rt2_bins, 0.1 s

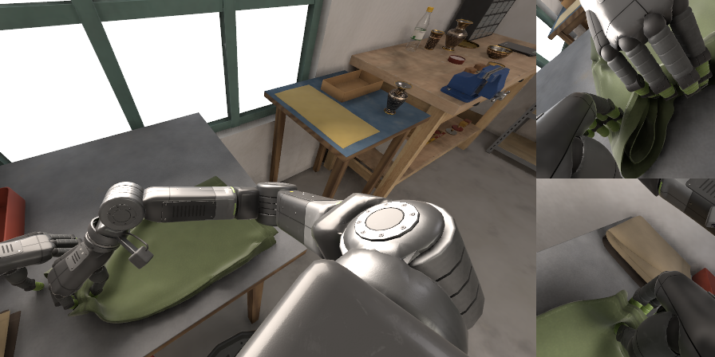R 419 63 31, 1 20 -98, 5 98 20, 0, tips 18 47 120, 18 63 126, 4 59 126, -13 53 122, -27 55 109. L 530 90 16, 0 -6 -100, 6 100 -6, 74, tips 15 -3 125, 21 -91 126, 4 -91 125, -13 -91 122, -27 -93 108. Base. Head -48 45. Camera 85 -60 557, 41 -53 -74, -74 -67 6

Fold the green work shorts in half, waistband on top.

0 128 128 128 128 128 128 255 128 128 128 128 128 128 128 128 128 128 128 128 128 128 128 128 127 128 128 128 128 92 128 119 128 128 132 128 128 131 128 128 129 128 128 129 128 128 128 128 128 128
